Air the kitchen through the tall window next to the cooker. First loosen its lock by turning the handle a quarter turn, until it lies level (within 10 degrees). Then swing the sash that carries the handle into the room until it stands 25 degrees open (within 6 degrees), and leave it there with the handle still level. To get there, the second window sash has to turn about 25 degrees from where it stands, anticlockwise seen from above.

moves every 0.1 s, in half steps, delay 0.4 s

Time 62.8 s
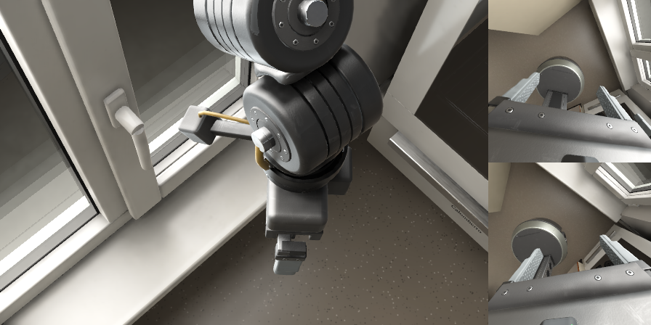C566 R514656305500600500505500600110e544565354 L480635220500600500505500600110e525604163

hold
R500504500 L500504500
R500514500e500514500 L500514500e500514500
R500528500e500530500 L500528500e500530500
R500542500e500542500 L501542498e500542500
R500552500e503546499 L500552500e503544499
R502550501e503546499 L500552500e504544500
R501544498e500544500 L500544500e502542501
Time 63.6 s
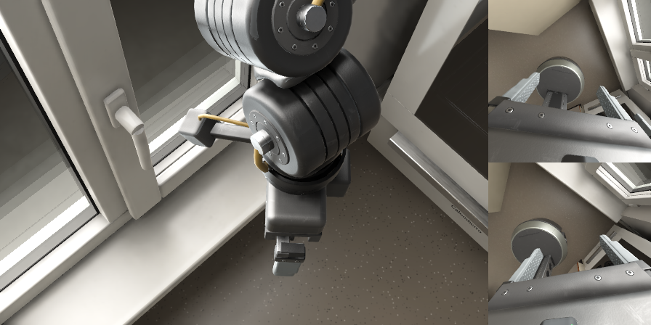C566 R514658305500600500505500600110e544566354 L480638220500600500505500600110e525605163

R501542498e500544500 L500542500e500542500
R500542500e500542500 L500542500e500542500
R500542500e500542500 L500542500e500542500
R500538500e500540500 L500538500e498542499
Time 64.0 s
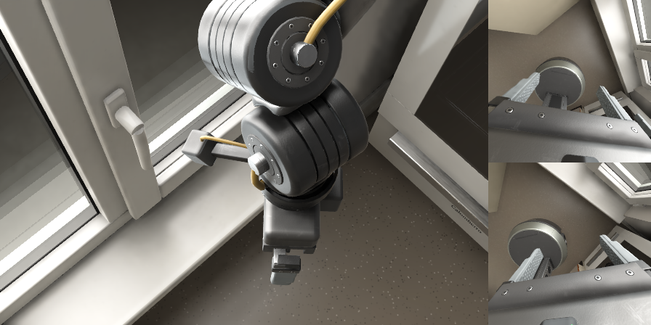C566 R514668305500600500505500600110e544575354 L480648220500600500505500600110e525614163

R500542500e500542500 L500540500e498542499
R500542500e500542500 L501542498e500544500
R500540500e500542500 L501542498e500542500
R500534500e497538501 L500534500e498540499
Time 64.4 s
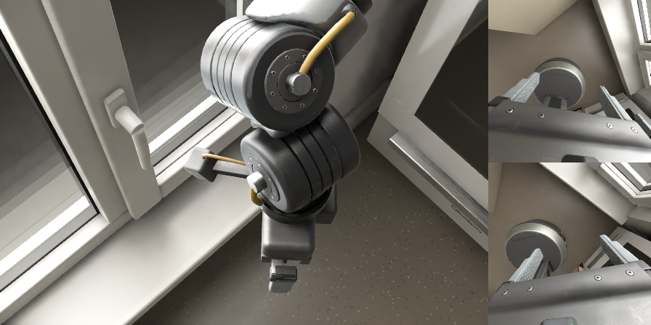C566 R514677305500600500505500600110e544584354 L480657220500600500505500600110e525623163

R500522500e497530503 L500522500e494534500
hold
hold
hold
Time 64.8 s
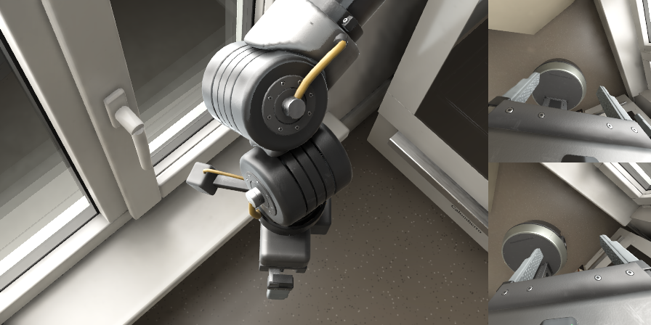C566 R514686305500600500505500600110e544593354 L480666220500600500505500600110e525632163

R501502498
hold
R497502501499500502496
R492504510497504512500
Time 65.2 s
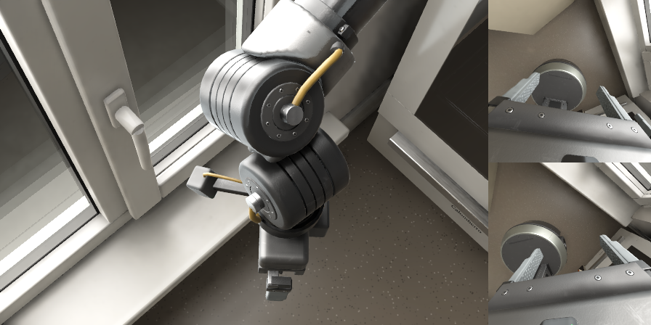C566 R513688305500600500505500600110e544597354 L480667220500600500505500600110e524637163

R484508519496508522492
R476510529493512529500 L500500500
R468510533493514534496
R465510536497516535500
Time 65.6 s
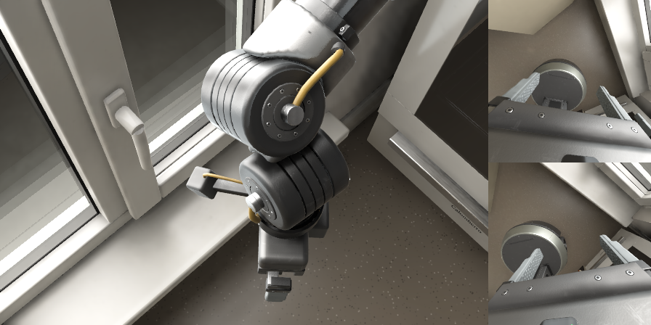C566 R513688305497600499506501600106e546596355 L480668220500600500505500600110e524637163

R465508536499518536497
R468508533499520536500
R469508531501522535496
R468508528505524532500
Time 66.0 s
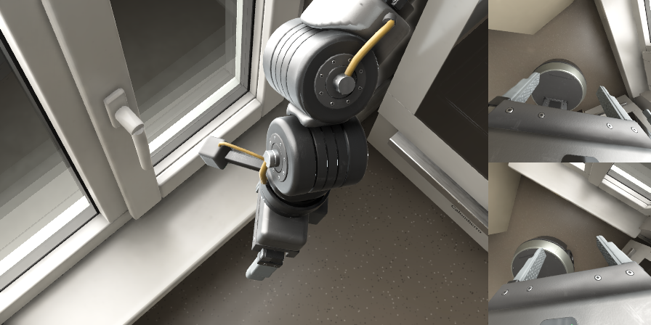C566 R507691312475597497515507599098e557590360 L480668220500600500505500600110e524637163

R468508526507526531496
R469508524510526530500
R470508522512526529496
R471506519515526527500
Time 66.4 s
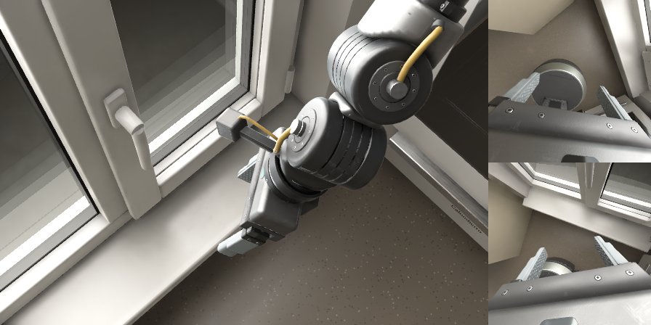C566 R501692317455590501526512596091e564590360 L480668220500600500505500600110e524637163

R474506518516526526496
R474506516518526524500e508578436
R475506514521526523496e501580427
R477504510524526522500e496580417
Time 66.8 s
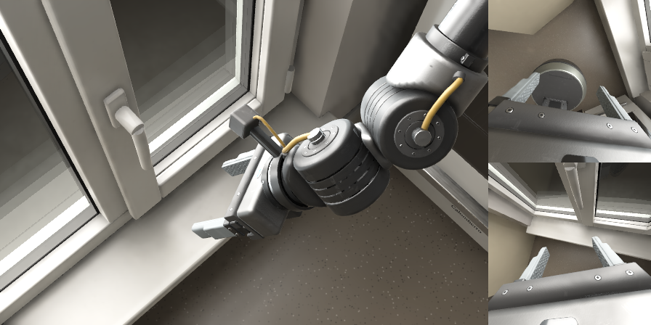C566 R494694322439577519542512590083e570603351 L480668220500600500505500600110e524637163

R478504506524526522496
R480504503524524520500
R478502500527524519497e486572394
R478500500529522520500e488568382
